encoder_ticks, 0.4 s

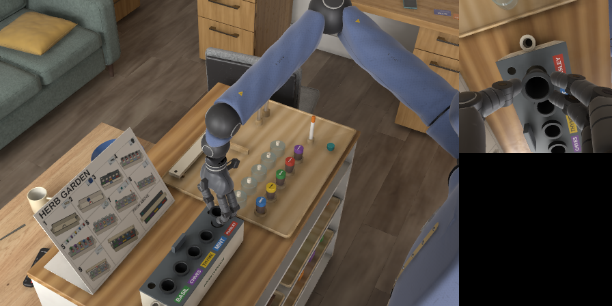R joints 112 18 -115 106 -67 15 15, 717 4 154, 0 -1 -100, -95 32 0, 38, tips 0 -30 176, 15 30 178, -15 31 178. Torso joints 666. Base. Camera 131 930 1407, 37 -63 -68, -86 -51 0
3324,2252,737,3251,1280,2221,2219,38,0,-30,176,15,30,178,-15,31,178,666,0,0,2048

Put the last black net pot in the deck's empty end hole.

3295,2249,727,3246,1291,2192,2216,38,0,-31,176,15,31,178,-15,32,178,666,0,0,2048
